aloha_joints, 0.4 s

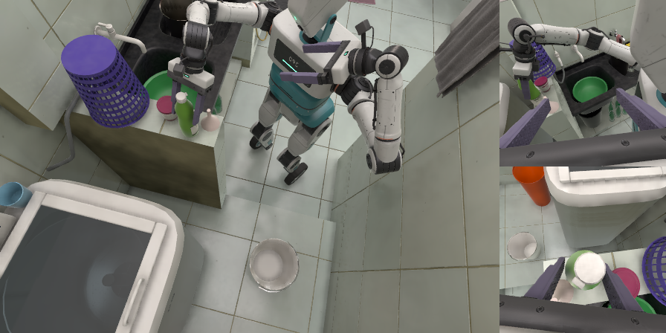R joints 114 13 -77 61 -91 96 31, 603 -55 1240, 40 13 -91, 32 -95 0, 69. L joints 107 49 -30 112 -54 89 13, 289 97 1397, 26 -81 -52, -96 -27 -7, 128. Torso joints 382. Camera 810 412 2021, -29 -23 -93, -75 66 7
[1.859, 0.861, -0.523, 1.954, -0.949, 1.548, 0.224, 1.00, 1.996, 0.233, -1.352, 1.073, -1.580, 1.668, 0.543, 0.54, 0.382]

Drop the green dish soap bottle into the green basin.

[1.858, 0.861, -0.523, 1.954, -0.949, 1.548, 0.223, 1.00, 1.980, 0.235, -1.359, 1.082, -1.588, 1.650, 0.546, 0.54, 0.382]
